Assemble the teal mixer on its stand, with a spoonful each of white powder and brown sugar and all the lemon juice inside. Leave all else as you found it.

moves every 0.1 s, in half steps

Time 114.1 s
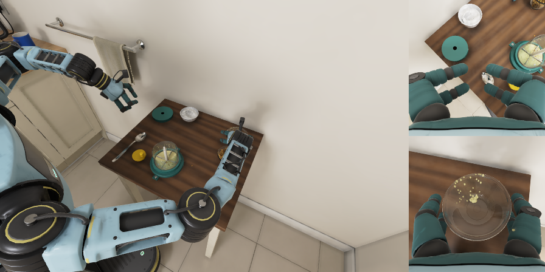C549 R544663388513572568598502479112t519432631i519567631m481564631r481434631e501608284 L436628402556581518530500405024t519520609i519480609m481480609r481520609e331589413

hold
Rt500502500i500499500
Ri500499500
hold
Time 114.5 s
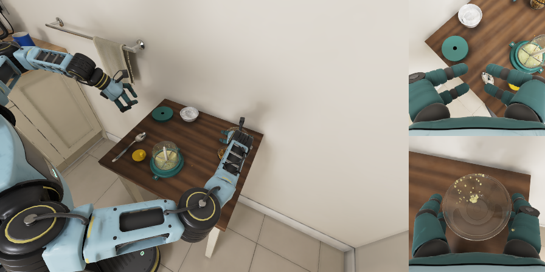C549 R544663388513572568598502479112t519434631i519566631m481566631r481434631e501608284 L436628402556581518530500405024t519520609i519480609m481480609r481520609e331589413

hold
hold
hold
hold
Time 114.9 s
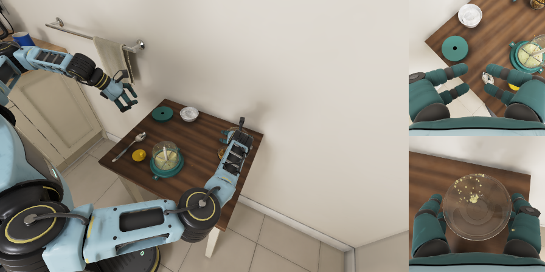C549 R544663388513572568598502479112t519434631i519566631m481566631r481434631e501608284 L436628402556581518530500405024t519520609i519480609m481480609r481520609e331589413

hold
hold
hold
hold
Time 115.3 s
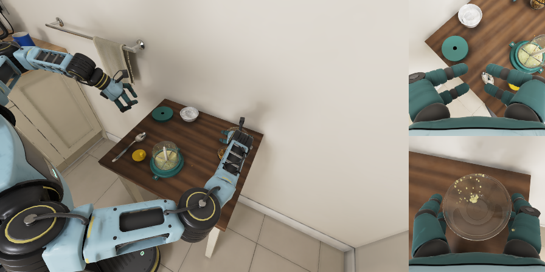C549 R544663388513572568598502479112t519434631i519566631m481566631r481434631e501608284 L436628402556581518530500405024t519520609i519480609m481480609r481520609e331589413

hold
hold
hold
hold
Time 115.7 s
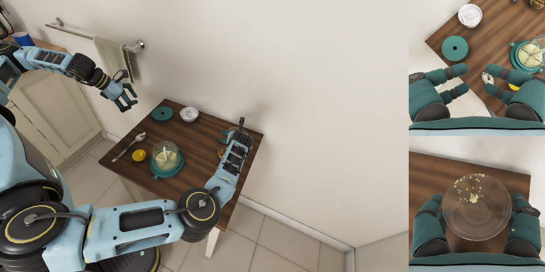C549 R544663388513572568598502479112t519434631i519566631m481566631r481434631e501608284 L436628402556581518530500405024t519520609i519480609m481480609r481520609e331589413

hold
hold
hold
hold
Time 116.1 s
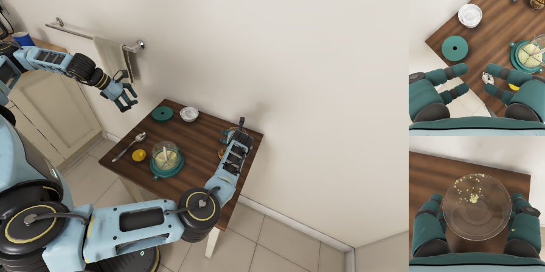C549 R544663388513572568598502479112t519434631i519566631m481566631r481434631e501608284 L436628402556581518530500405024t519520609i519480609m481480609r481520609e331589413

hold
hold
hold
hold
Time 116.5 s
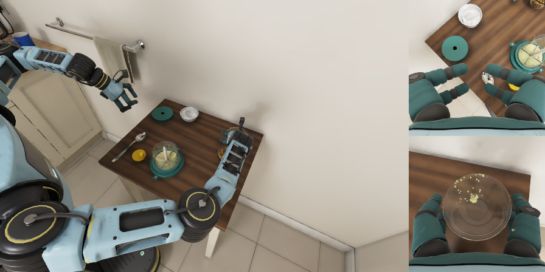C549 R544663388513572568598502479112t519434631i519566631m481566631r481434631e501608284 L436628402556581518530500405024t519520609i519480609m481480609r481520609e331589413

hold
hold
hold
hold
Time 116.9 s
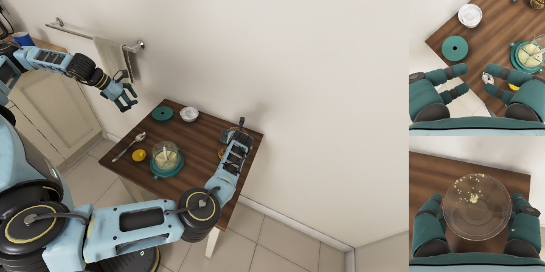C549 R544663388513572568598502479112t519434631i519566631m481566631r481434631e501608284 L436628402556581518530500405024t519520609i519480609m481480609r481520609e331589413

hold
hold
hold
hold
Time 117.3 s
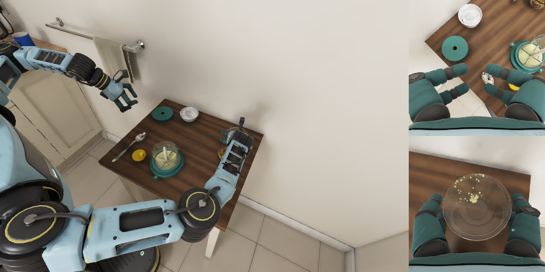C549 R544663388513572568598502479112t519434631i519566631m481566631r481434631e501608284 L436628402556581518530500405024t519520609i519480609m481480609r481520609e331589413

hold
hold
hold
hold
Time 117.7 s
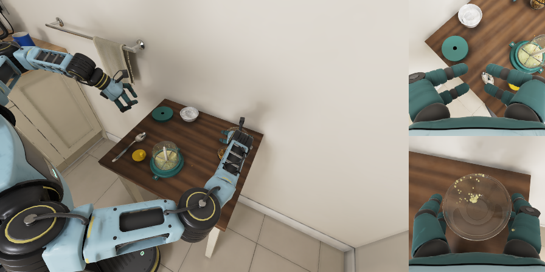C549 R544663388513572568598502479112t519434631i519566631m481566631r481434631e501608284 L436628402556581518530500405024t519520609i519480609m481480609r481520609e331589413

hold
hold
hold
hold
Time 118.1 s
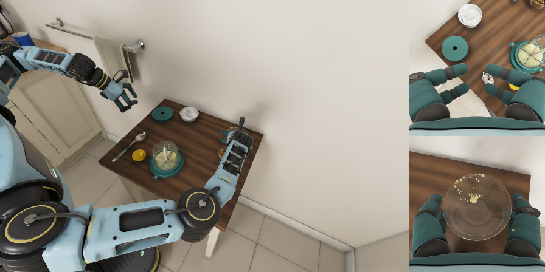C549 R544663388513572568598502479112t519434631i519566631m481566631r481434631e501608284 L436628402556581518530500405024t519520609i519480609m481480609r481520609e331589413

hold
hold
hold
hold
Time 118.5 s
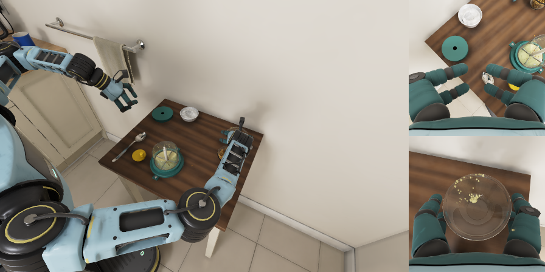C549 R544663388513572568598502479112t519434631i519566631m481566631r481434631e501608284 L436628402556581518530500405024t519520609i519480609m481480609r481520609e331589413

hold
hold
hold
hold
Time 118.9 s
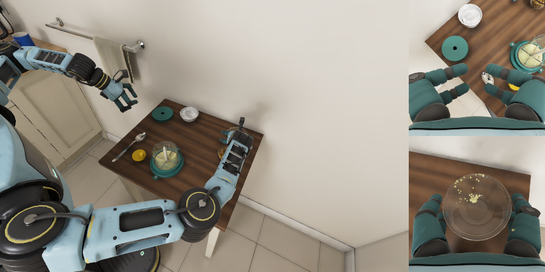C549 R544663388513572568598502479112t519434631i519566631m481566631r481434631e501608284 L436628402556581518530500405024t519520609i519480609m481480609r481520609e331589413

hold
hold
hold
hold
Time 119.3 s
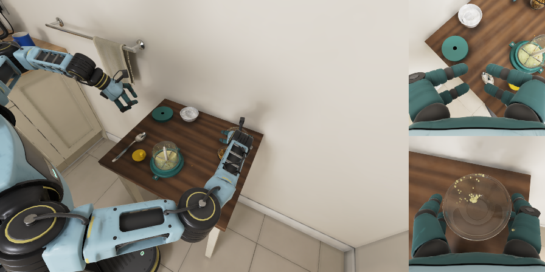C549 R544663388513572568598502479112t519434631i519566631m481566631r481434631e501608284 L436628402556581518530500405024t519520609i519480609m481480609r481520609e331589413

hold
hold
hold
hold
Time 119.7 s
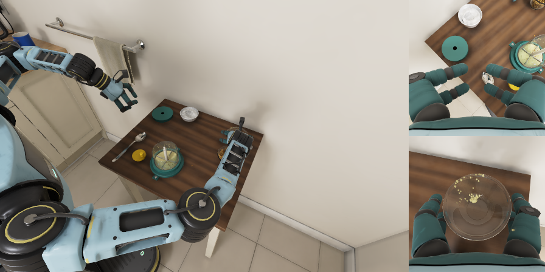C549 R544663388513572568598502479112t519434631i519566631m481566631r481434631e501608284 L436628402556581518530500405024t519520609i519480609m481480609r481520609e331589413

hold
hold
hold
hold
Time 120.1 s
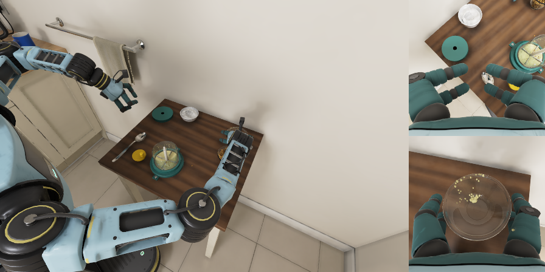C549 R544663388513572568598502479112t519434631i519566631m481566631r481434631e501608284 L436628402556581518530500405024t519520609i519480609m481480609r481520609e331589413

hold
hold
hold
hold
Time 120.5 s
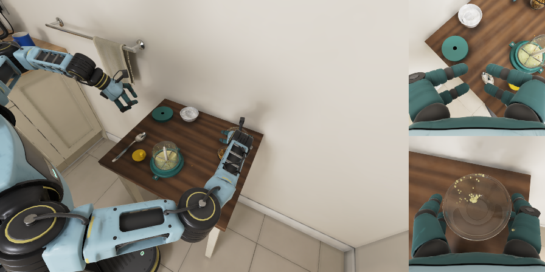C549 R544663388513572568598502479112t519434631i519566631m481566631r481434631e501608284 L436628402556581518530500405024t519520609i519480609m481480609r481520609e331589413

hold
hold
hold
hold
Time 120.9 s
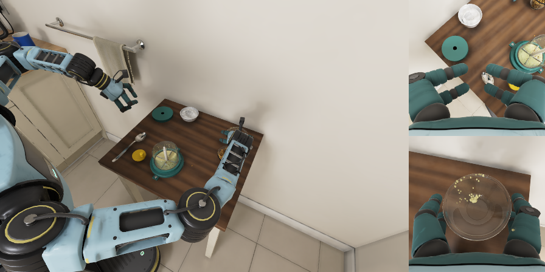C549 R544663388513572568598502479112t519434631i519566631m481566631r481434631e501608284 L436628402556581518530500405024t519520609i519480609m481480609r481520609e331589413

hold
hold
hold
hold
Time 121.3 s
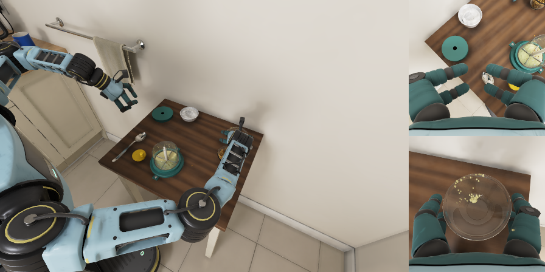C549 R544663388513572568598502479112t519434631i519566631m481566631r481434631e501608284 L436628402556581518530500405024t519520609i519480609m481480609r481520609e331589413

hold
hold
hold
hold
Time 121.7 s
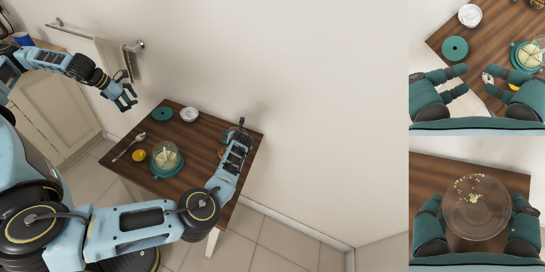C549 R544663388513572568598502479112t519434631i519566631m481566631r481434631e501608284 L436628402556581518530500405024t519520609i519480609m481480609r481520609e331589413

R497492495 L501502502498492501500
R497482492e505486494 L503506505498482504500t500505501i500495501m500495501r500506501
R496466488 L508512511496466508500t500517511i500482512m500482512r500519512
R495450482 L514516517495450511500t500524520i500472522m500472522r500528522
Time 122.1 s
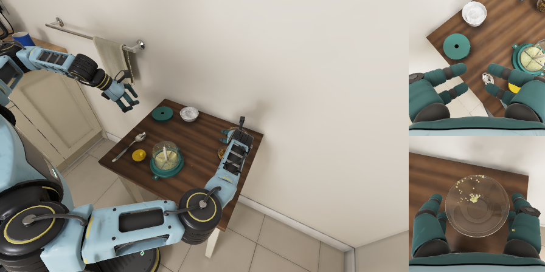C549 R544661387513572568598502479112t519434631i519566631m481566631r481434631e502606282 L436629403552582522539499408033t519525611i519476611m481476611r481525611e335589414

R484436474503492500500 L520520525492434513500t500537520i500462520m500462520r500537520
R471430462507484500500 L524524530489422515500t500532512i500471513m500471513r500528513
R450432447513472498500 L525528532486416515500i500479503m500479503r500521504
R430436432519462499500 L525530532485414513500e600496496
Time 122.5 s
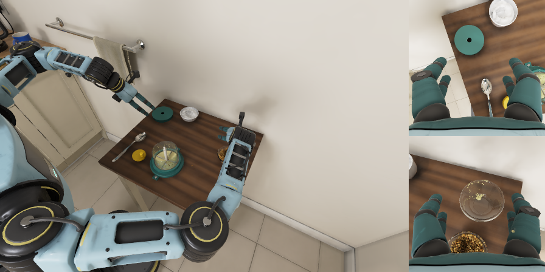C549 R540649381509569572599502487112t519434631i519566631m481566631r481434631e504602272 L440634409532588534574499433109t519564631i519439632m481439632r481560631e350589416

R409450420522454499500 L525530532485414510500e592502491
R394460413526448502500 L524530534484414509500e584504487
R384472413527444503500 L523530535482414505500e577512485
R381480415526442506500 L523532535480414502500i500499500m500499500
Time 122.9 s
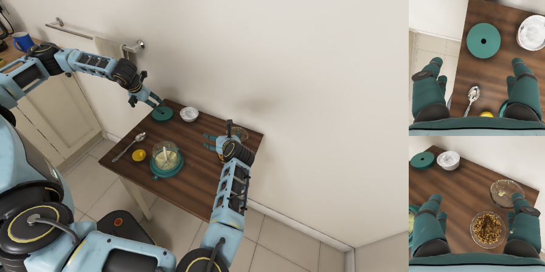C549 R522642367487558580599501515112t519434631i519566631m481566631r481434631e502603251 L444640415508593535598500480112t519566631i519435631m481435631r481566631e365589414

R377486420526442509500 L521532537480414499500
R374496425526442509500e478498442 L521532537480414497500
R369508436525444512500e483502463 L521532537481414494500
R371522449525444514500e490516485 L521534537481416491500
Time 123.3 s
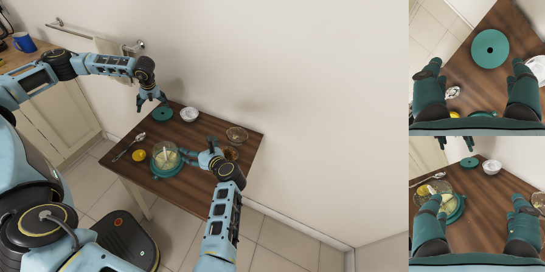C549 R500641354458545579588500547112t519434631i519566631m481566631r481434631e498602239 L448645421492597523595500532112t519566631i519434631m481434631r481566631e375593410

R379534468523448515500e498530511 L518536536485416489500
R396542485520452515500 L518536536485416486500
R423538498514464512500 L517538534487414485500
R447530505509474509500 L515538531488416484500
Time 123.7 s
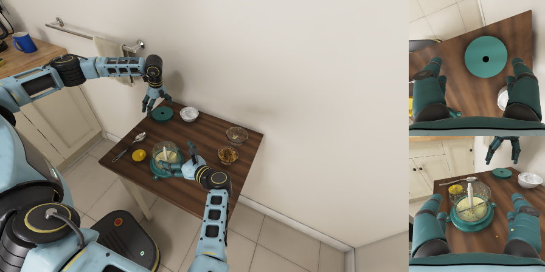C549 R482647350434532568572500570112t519434631i519566631m481566631r481434631e498608241 L452652427491599508566500575112t519566631i519434631m481434631r481566631e381597407

R471516504 L511538526491422484500
R487508502 L507532520494432485500
L504526512496450488500
L500516507499466491500
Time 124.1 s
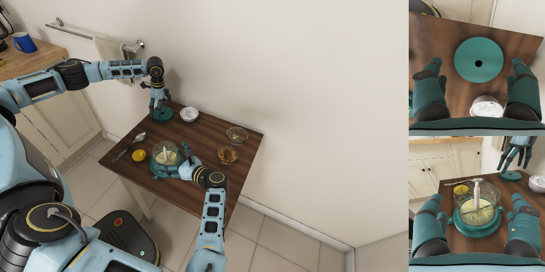C549 R478649350429529564567500574112t519434631i519566631m481566631r481434631e498610244 L454658431498600501528500596112t519566631i519434631m481434631r481566631e382600406

R497498500 L500510503
L498502501500492497500
hold
L497498500
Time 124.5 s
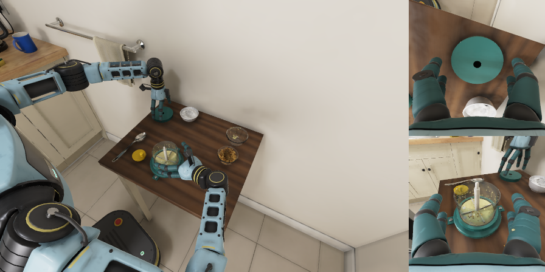C549 R478649350429529564567500574112t519434631i519566631m481566631r481434631e498610244 L454660432500600500520500598112t519566631i519434631m481434631r481566631e382601407

hold
hold
hold
L497498500
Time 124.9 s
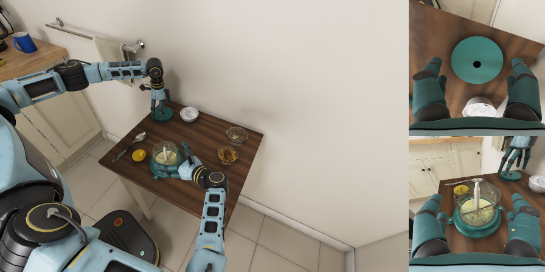C549 R478649350429529564567500574112t519434631i519566631m481566631r481434631e498610244 L455660432500600500520500598112t519566631i519434631m481434631r481566631e382601407

hold
L496498501
hold
hold
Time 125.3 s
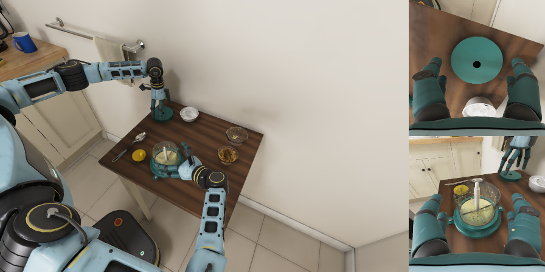C549 R478649350429529564567500574112t519434631i519566631m481566631r481434631e498610244 L454659432500600500520500598112t519566631i519434631m481434631r481566631e382601407

hold
hold
hold
hold
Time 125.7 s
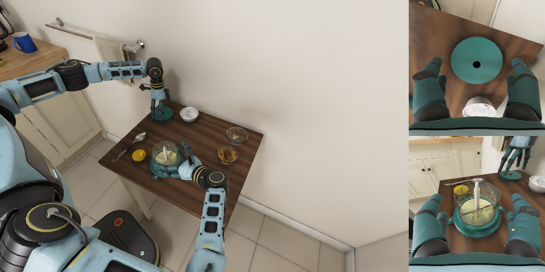C549 R478649350429529564567500574112t519434631i519566631m481566631r481434631e498610244 L454659432500600500521500598112t519566631i519434631m481434631r481566631e382601407

hold
hold
hold
hold
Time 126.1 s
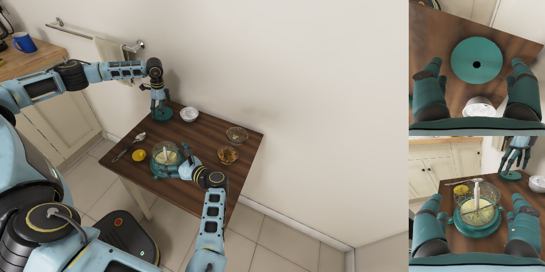C549 R478649350429529564567500574112t519434631i519566631m481566631r481434631e498610244 L454659432500600500521500598112t519566631i519434631m481434631r481566631e382601407

hold
hold
hold
hold
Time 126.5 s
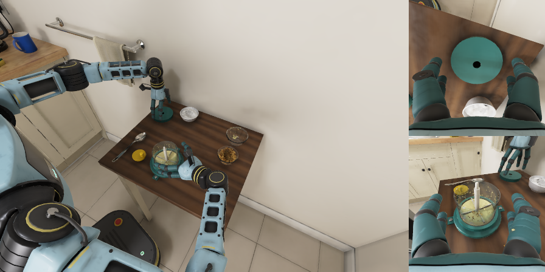C549 R478649350429529564567500574112t519434631i519566631m481566631r481434631e498610244 L454659432500600500521500598112t519566631i519434631m481434631r481566631e382601407

hold
hold
hold
hold
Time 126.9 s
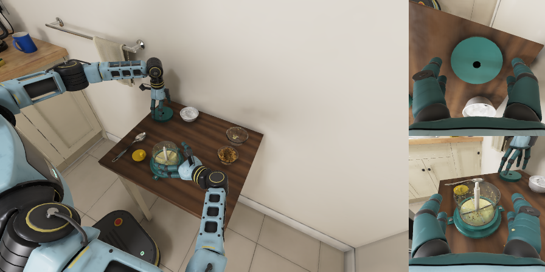C549 R478649350429529564567500574112t519434631i519566631m481566631r481434631e498610244 L454659432500600500521500598112t519566631i519434631m481434631r481566631e382601407

hold
hold
hold
hold
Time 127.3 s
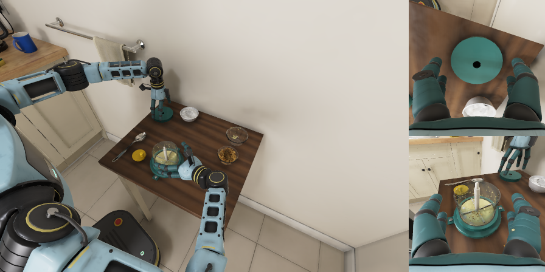C549 R478649350429529564567500574112t519434631i519566631m481566631r481434631e498610244 L454659432500600500521500598112t519566631i519434631m481434631r481566631e382601407

hold
hold
hold
hold
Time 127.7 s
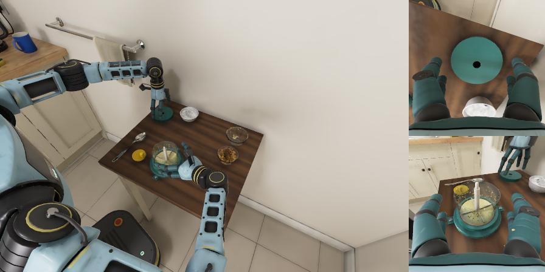C549 R478649350429529564567500574112t519434631i519566631m481566631r481434631e498610244 L454659432500600500521500598112t519566631i519434631m481434631r481566631e382601407

hold
hold
hold
hold
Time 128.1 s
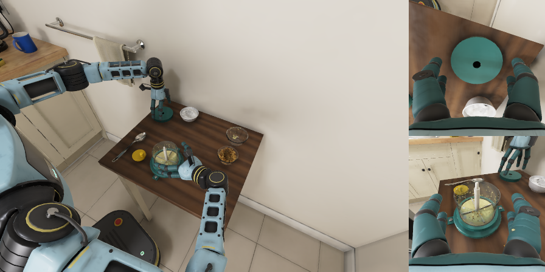C549 R478649350429529564567500574112t519434631i519566631m481566631r481434631e498610244 L454659432500600500521500598112t519566631i519434631m481434631r481566631e382601407

hold
hold
hold
hold
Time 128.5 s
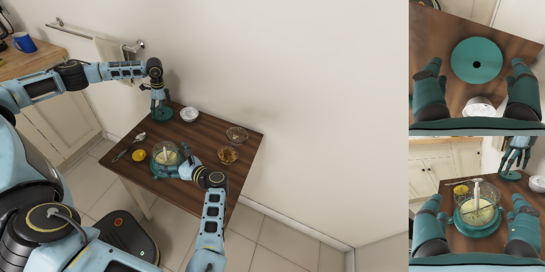C549 R478649350429529564567500574112t519434631i519566631m481566631r481434631e498610244 L454659432500600500521500598112t519566631i519434631m481434631r481566631e382601407

hold
hold
hold
hold
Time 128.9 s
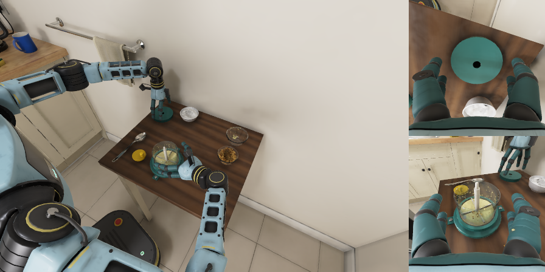C549 R478649350429529564567500574112t519434631i519566631m481566631r481434631e498610244 L454659432500600500521500598112t519566631i519434631m481434631r481566631e382601407

hold
hold
hold
hold
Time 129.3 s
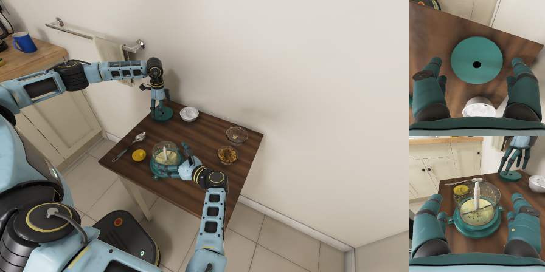C549 R478649350429529564567500574112t519434631i519566631m481566631r481434631e498610244 L454659432500600500521500598112t519566631i519434631m481434631r481566631e382601407

hold
hold
hold
hold
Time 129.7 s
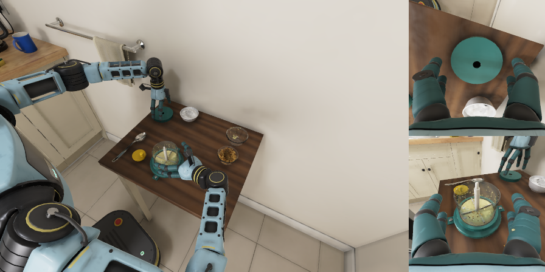C549 R478649350429529564567500574112t519434631i519566631m481566631r481434631e498610244 L454659432500600500521500598112t519566631i519434631m481434631r481566631e382601407

hold
hold
hold
hold
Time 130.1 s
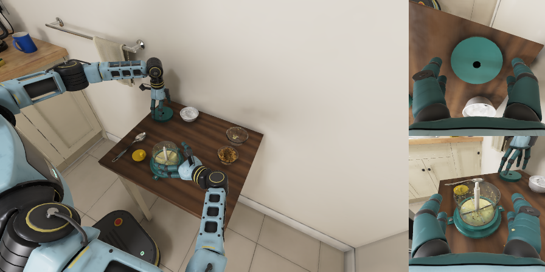C549 R478649350429529564567500574112t519434631i519566631m481566631r481434631e498610244 L454659432500600500521500598112t519566631i519434631m481434631r481566631e382601407

hold
hold
hold
hold
